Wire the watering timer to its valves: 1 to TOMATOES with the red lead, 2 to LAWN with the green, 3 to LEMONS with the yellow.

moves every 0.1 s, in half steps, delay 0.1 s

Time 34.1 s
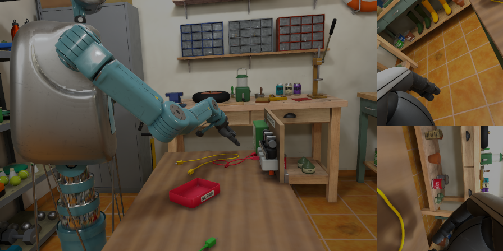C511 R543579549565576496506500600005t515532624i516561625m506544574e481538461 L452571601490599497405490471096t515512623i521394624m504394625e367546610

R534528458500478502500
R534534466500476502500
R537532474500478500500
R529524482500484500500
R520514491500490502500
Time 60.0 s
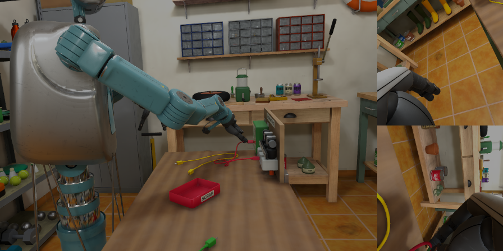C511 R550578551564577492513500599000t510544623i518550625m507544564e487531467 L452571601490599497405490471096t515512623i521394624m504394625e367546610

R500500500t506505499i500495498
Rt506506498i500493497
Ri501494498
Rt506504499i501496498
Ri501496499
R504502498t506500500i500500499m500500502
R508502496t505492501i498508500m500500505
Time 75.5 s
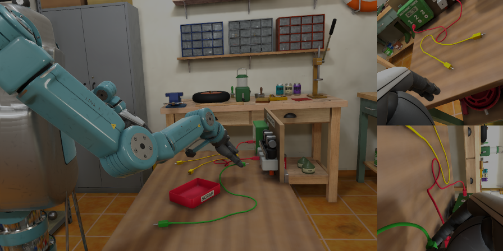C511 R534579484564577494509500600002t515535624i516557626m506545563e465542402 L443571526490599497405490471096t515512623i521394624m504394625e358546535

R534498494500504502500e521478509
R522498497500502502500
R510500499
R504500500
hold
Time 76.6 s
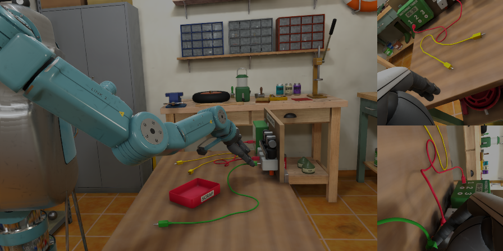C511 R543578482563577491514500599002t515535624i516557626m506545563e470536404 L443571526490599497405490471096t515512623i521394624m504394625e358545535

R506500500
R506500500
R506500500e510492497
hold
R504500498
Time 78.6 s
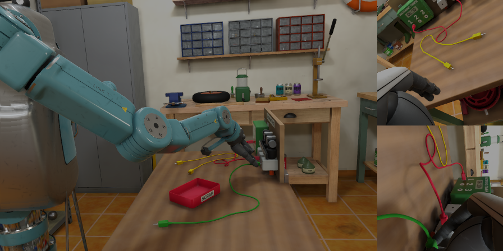C511 R546578481563577491514500599003t516534624i516560626m506545563e472534404 L444571526490599497405490471096t515512623i521394624m504394625e358546535

R490502503500496500500t500496499i500503499
R488504503498494500500t500497500
R488504503498494500500t500499500i500503500m500500502
R488502503500496500500i500501500m500498506
R490502501t499500500m500499504
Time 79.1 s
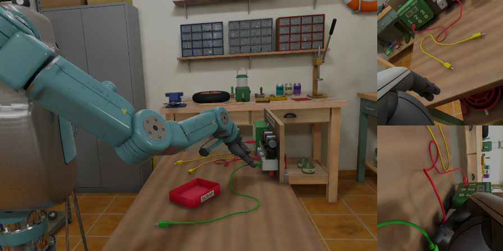C511 R544579482563577493510501599008t516531624i516563625m506545563e471535403 L444571526490599497405490471096t515512623i521394624m504394625e358546535

R496500500500498498500m500499507
hold
Rm500500505
Rt500503501i500496500m500500504
Ri500495500
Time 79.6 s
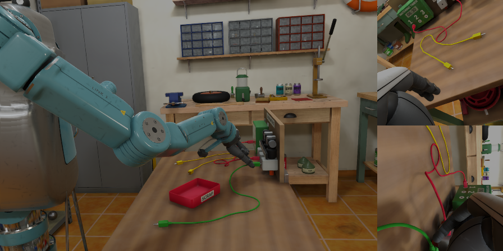C511 R543579482564577494509501600007t515531624i516563625m506543572e471536402 L443571526490599497405490471096t515512623i521394624m504394625e358546535

Rt500504500i500495500
Rt500506500i500494500
Rt500506500i501495500
Rt500502499i501497499
Rt501510496i502489496m500500498
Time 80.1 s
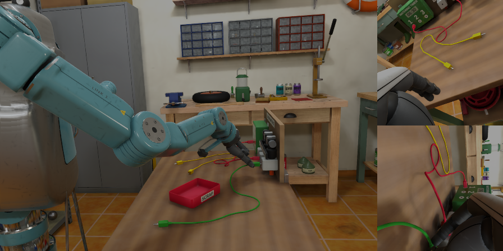C511 R542579482564577494509501600000t516535625i516557626m506543574e471536402 L443571526490599497405490471096t515512623i521394624m504394625e358546535

Rt501517493i502483493m500500497
R504500498t502522492i504479491m500500497
R508500498498498500500m500500497
R512500495496496500500t501516494i503485493m500500497
R518500493496494500500t500511496i502489496m500500497
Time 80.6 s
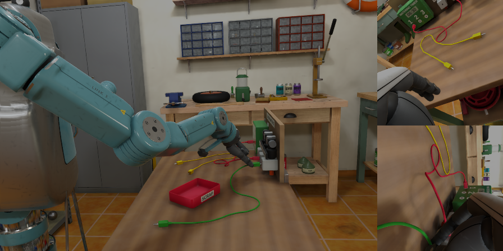C511 R542579482564577494508501600000t517539624i516553625m506544570e471536402 L443571526490599497405490471096t515512623i521394624m504394625e358546535

R522502491496492500500t499506498i501494498m500500497
R525502489494492500500t498505499m500500499
R529502486494494498500
R527504487494494500500i501495498m500500502
R529506484
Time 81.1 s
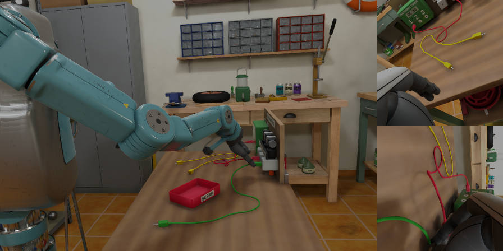C511 R544578482563577496501505600000t519539624i517554625m506544568e474533403 L443570526490599497405490471096t515512623i521394624m504394625e358546535

R529506484496498498500t497507498i501493498
Rt497508497i501491497
hold
R527508487t496509496i501489496m500500499
R525508487t496510496i501488496
R517508489502510496500t497512496i502487495m500500498
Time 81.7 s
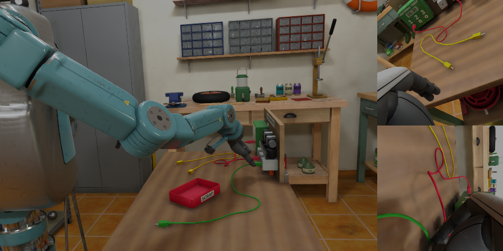C511 R544578482563578496498506600000t520539624i517554625m506544569e475531403 L443570526490599497405490471096t515512623i521394624m504394625e358546535

R506506494504518498500i502487495m500500498
R496506498506522498500t497509497i501490496m500501498
R488504503506520498500t496504499i499494498m500500499
R488502503504514500500m500500501
hold
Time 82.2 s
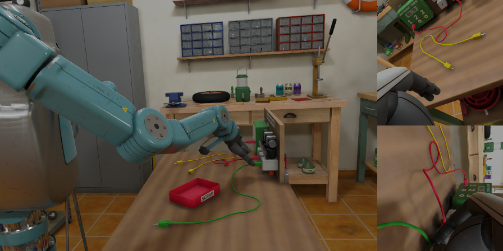C511 R543578482563577492511502599000t516540624i517553625m506544567e471535403 L444571526490599497405490471096t515512623i521394624m504394625e359546535

Rt501503499
R500504498500500500500
hold
Rt501502499m500500501
Rt501497500i500503500m500500502
Rt501490501i499511501m500500505
Rt500487501i498514501m500500505
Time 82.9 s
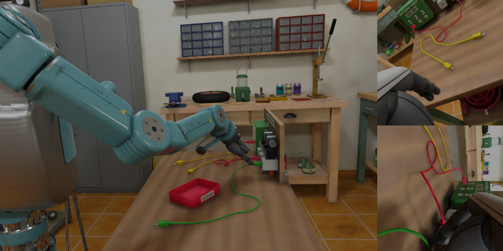C511 R542578482563577491513501599000t515541623i517551625m506544569e471536404 L443571526490599497405490471096t515512623i521394624m504394625e358546535

R502502500t500489501i499513501m500499503
Ri499506500m500500502
hold
hold
R498492500
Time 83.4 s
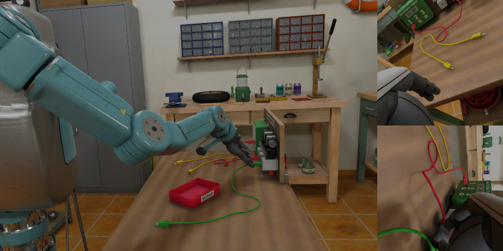C511 R543578482563577490514501599011t515528624i515566625m507543574e471536404 L443571526490599497405490471096t515512623i521394624m504394625e358546535

R490476501500500504500
R482458501503500510500
R474436503503500516500
R468422504503500520500
R464412504503500522500
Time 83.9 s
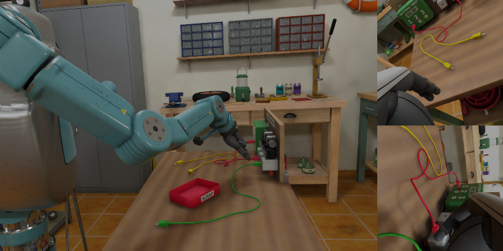C511 R539570483558581492513501599012t515528624i515566625m507544574e472535402 L444571526490599497405490471096t515512623i521394624m504394625e358546535

R464408504501500522500
R462404504501500522500
R462404504503500524500
R462406504503500524500e531452510
R462406506503500522500e533446510
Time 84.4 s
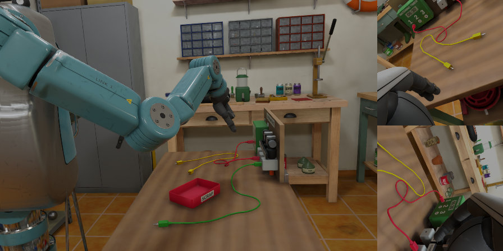C511 R529547484541591494513500599012t515528624i515566625m507544574e477528404 L443571526490599497405490471096t515512623i521394624m504394625e358546535

R462406504503502522500e529442512
R462410504503500522500e527440511
R468420504501500520500e526440507
R476438503501500516500e524446501
R482458503501500512500e516460497
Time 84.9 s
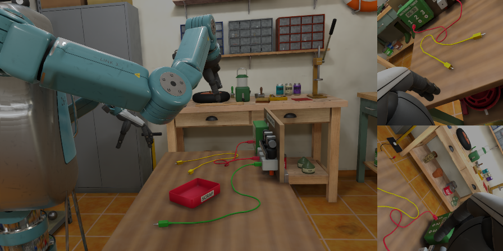C511 R518523485523597497513500599012t515528624i515566625m507544574e484513406 L443571526490599497405490471096t515512623i521394624m504394625e358546535

R490474501500500508500e508476498
Re504490498
R500498500
hold
hold
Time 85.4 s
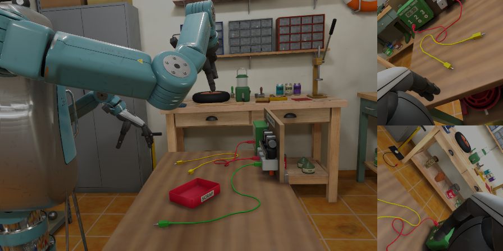C511 R516517485517598497513500599012t515528624i515566625m507544574e487507406 L443571526490599497405490471096t515512623i521394624m504394625e358546535

hold
B501504499
B502511497
B504519494
B506527491
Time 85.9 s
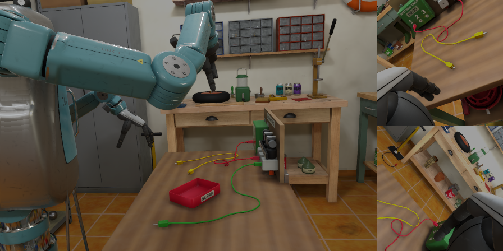C511 R516517487517598497514500599012t515528624i515566625m507544574e486507408 L444570529490599497405490471096t515512623i521394624m504394625e359546537

B508535488
B509543486
B510549484
B512555482
B513559481
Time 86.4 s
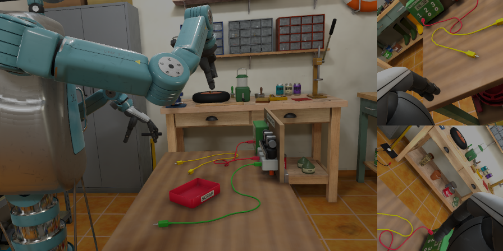C511 R516517501517598497518500598012t515528624i515566625m507544574e483507423 L446571546490599498404490475096t515512623i521394624m504394625e362546559

B514563480
B515565479
B515567478
B515568478
B515567478
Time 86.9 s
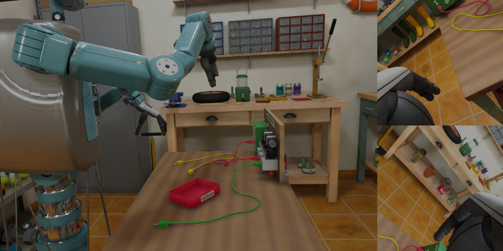C511 R520517529517598495527500596012t515528624i515566625m507544574e480507451 L454571579490599498402490484096t515512623i521394624m504394625e370546596

B515565478
B514563479
B513559481
B512555483
B510549484
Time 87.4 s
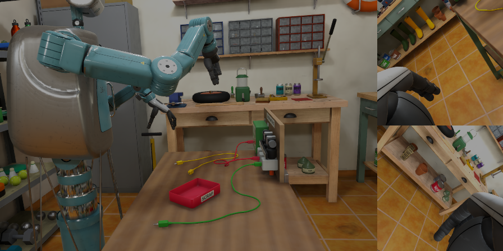C511 R524517554516598494534500594012t515528624i515566625m507544574e479507479 L463571609490599499401490492096t515512623i521394624m504394625e381546632

B509542486
B508535488
B506528491
B504520494
B502511497
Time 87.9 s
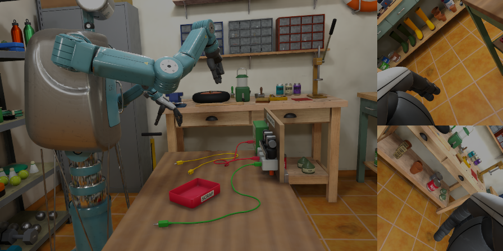C511 R528517567516598493538500592012t515528624i515566625m507544574e480507497 L469571625490599499401490496096t515512623i521394624m504394625e389546655

hold
hold
hold
hold
hold
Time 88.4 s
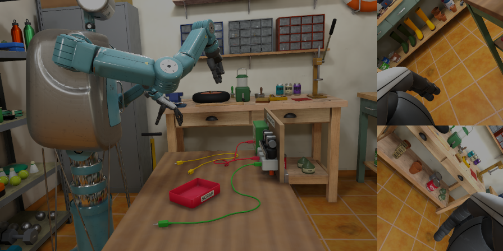C511 R529517568516598493539500592012t515528624i515566625m507544574e480507499 L470571627490599500401490497096t515512623i521394624m504394625e390546657

hold
R495502480500508498500e501502476
R488506461498516498500e501506450
R481510437498524496500e498508426
R474514421498530496500e493510414
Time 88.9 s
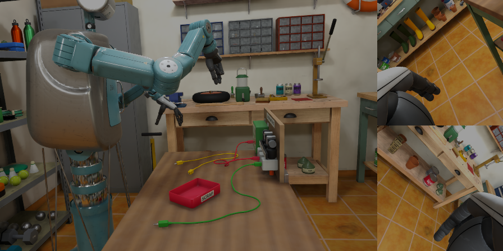C511 R527518563517598491546501589012t515528624i515566625m507544574e480508494 L470571627490599500401490497096t515512623i521394624m504394625e390546657

R469514408498534494500e485516413
R469512400496536494500
R468510396494538496500
R468510396494540496500
R468510396494540496500
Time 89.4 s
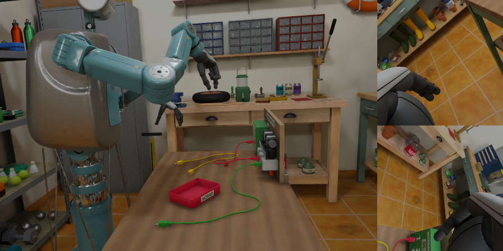C511 R519521538517597482571500570012t515528624i515566625m507544574e476512473 L470571627490599500401490497096t515512623i521394624m504394625e390546657

R470508395494540496500e472496427
R471506397492540496500e471470415
R471508397492540498500e467448410
R471506397492540498500e461440412
R471508399492540498500e458452422
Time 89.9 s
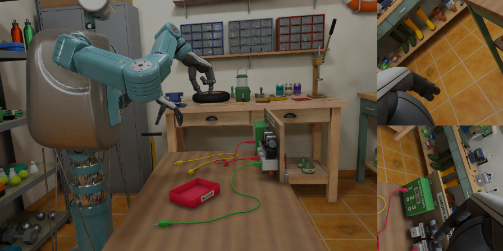C511 R510523511513595471592500540012t515528624i515566625m507544574e467508452 L470571627490599500401490497096t515512623i521394624m504394625e390546657

R471508401492538498500e454460434
R471508401492538498500e451468441
R473510401492540500500e451478449
R473512405492540500500
R475512407492540500500
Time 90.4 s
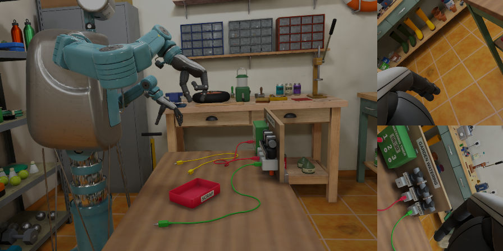C511 R502525487504593463600500510012t515528624i515566625m507544574e454498435 L470571627490599500401490497096t515512623i521394624m504394625e390546657

R475512409492540500500
R475516411492538500500
R477518413492538502500
R477520415492540502500
R478522419492540502500
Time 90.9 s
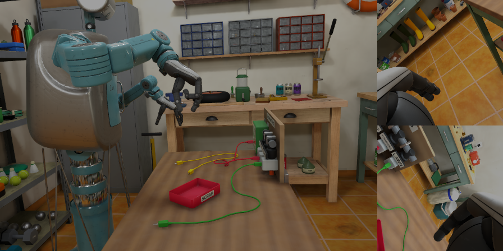C511 R495529463489590458597500474012t515528624i515566625m507544574e441496426 L470571627490599500401490497096t515512623i521394624m504394625e390546657

R480524421492538502500
R480528425492538504500e471484486
R480530427492540504500e477484489
R482532431494540504500e484490493
R485538435494538504500e490496497
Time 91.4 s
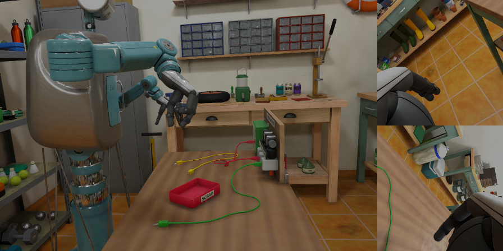C511 R488536441469587460579500439012t515528624i515566625m507544574e433493422 L470571627490599500401490497096t515512623i521394624m504394625e390546657

R487542441494538504500e496500498
R487544445494538504500e506504504
R487548449494538506500e508510504
R489554452494538506500e514514507
R490558456496538506500
